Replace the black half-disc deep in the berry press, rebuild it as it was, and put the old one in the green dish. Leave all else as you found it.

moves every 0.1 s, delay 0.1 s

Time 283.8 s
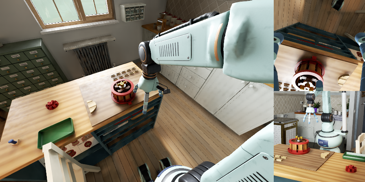C547 R514600338500600500405500468142t500418647i571541647m429541647e547505263

hold
B501502500
B504506501
B508513502
B513519503
B516525503
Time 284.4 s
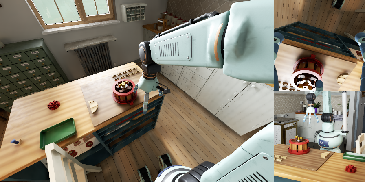C547 R514600338500600500405500468142t500418647i571541647m429541647e547505263

B518529504
B520532505
B522534505
B522534505
B522534505
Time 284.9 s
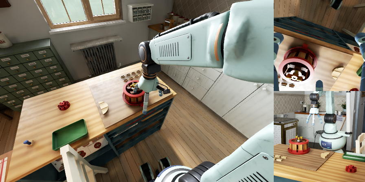C547 R514600338500600500405500468142t500418647i571541647m429541647e547505263

B520532504
B518528504
B515524504
B512518503
B508513502
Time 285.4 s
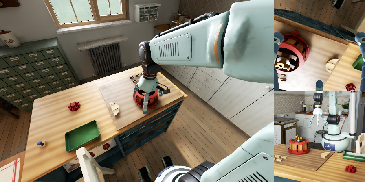C547 R514600338500600500405500468142t500418647i571541647m429541647e548505263

B504506501
hold
hold
hold
hold
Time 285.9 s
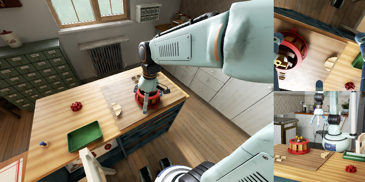C547 R514600338500600500405500468142t500418647i571541647m429541647e547505263

R500501502500501500500t500501500i499500500m501500500
R502503511500505500500t500512500i490494500m510494500
R503507522500511500500
R504511535500522500500t500511500i491495500m509495500
R506514544500532500500t500507499i491495499m509495499
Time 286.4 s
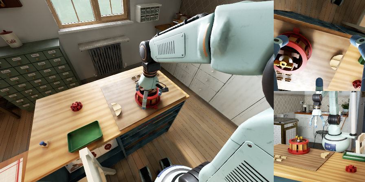C547 R515602345500600500402500480126t500429647i562535647m438535647e545506268

R507515548500538500500t500506500i491495500m509495500
R507516549501540500500t500505500i491495500m509495500
R507515547501537500500t500506500i490494500m510494500
R506514543501532500500t500507500i490494500m510494500
R504511534501522500500t500508500i490494500m510494500
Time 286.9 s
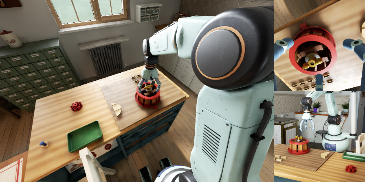C547 R519610370500600499412500548101t500438647i549528647m451528647e540514290

R503507523501513500500t500508500i492495500m508495500
R502503510t500508500i496498500m504498500
Rt500508500i497498500m503498500
R500500500t500508500
R500500500500500500500t500502500i493496499m507496499
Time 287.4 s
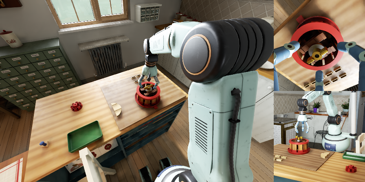C547 R520613379500600500422500562079t500450647i540523647m460523647e538519299

Rt500512498i480489495m520489495
R501501499t500507499i492496499m508496499
R506505492500501500500t500501500i505503501m495503501
R511511486500503500500
R514518484500503500500
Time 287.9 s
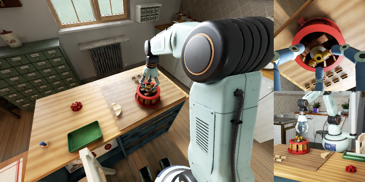C547 R522615376500600500423500563062t500458646i533519646m467519646e539518298

R513524485500502500500
R508523491
R503518498500501500500
R502510506
R503503511
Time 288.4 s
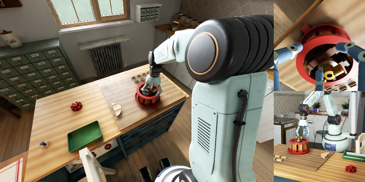C547 R527625372500600500425500566073t500455647i538522647m462522647e540518298

R502500511
R500500511
R498500511m496503500
R497500510
Rm496504500
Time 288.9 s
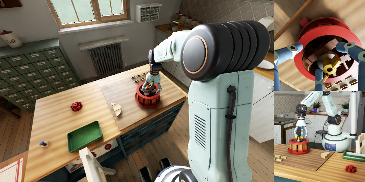C547 R527625378500600500425500566072t500455647i538522647m463520647e540521302

R499500502m496504500
hold
hold
Rm499503500
R499500501
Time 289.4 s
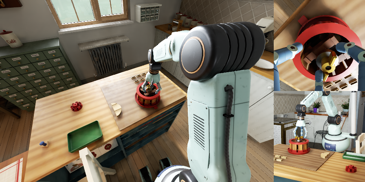C547 R526626379500600500425500566074t500455647i538522647m460522646e540521303

R495500506
R490500510
R483500509m500502500
R478500505
R478500497
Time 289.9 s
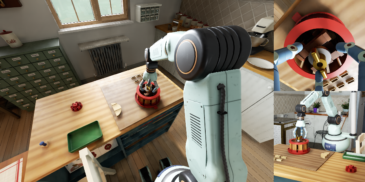C547 R520625382500600500425500566075t500455647i539522647m459523646e537524306

R481500489m502502501
R487500482
R494500477m504501500
R503499477m505499500
R511499480m506497500
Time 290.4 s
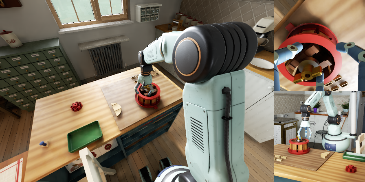C547 R514625373500600500425500566077t500455647i539522647m459527647e536520299

R518500486m505496500
R522500494m505495499
R523500503m503495499
R521500511
R515500518
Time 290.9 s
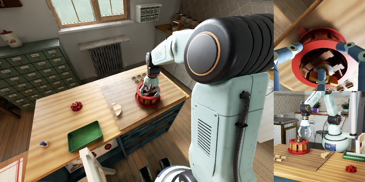C547 R525625371500600500424500565070t500455647i539522647m468524646e540518297

R507501523m494498501
R497501524m492499501
R489500522m492500501
R482500514m494502500
R478500506m496503500
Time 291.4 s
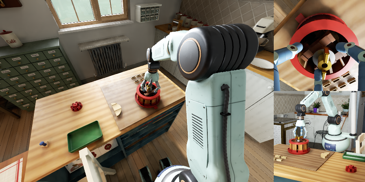C547 R522625381500600500425500566073t500455647i539522647m460518647e538523305

R478500497m497504500
R480500490m499504500
R486500482m501503500
R493500478m504503500
R502499478m506502500
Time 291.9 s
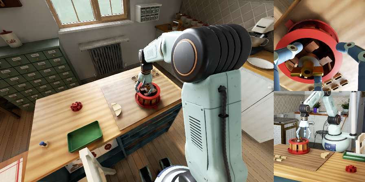C547 R514625376500600500425500566077t500455647i539522647m455523647e536522303

R510499479m507501500
R518500485m507499500
R522500493m506496500
R523500502m504495500
R522500510m502496500
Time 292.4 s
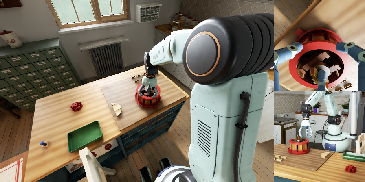C547 R523625370500600500424499565072t500455647i539522647m467527646e539517296

R516501518m498497500
R508501524m496497500
R498501525m493498501
R489501522m492500501
R482500514m492502501
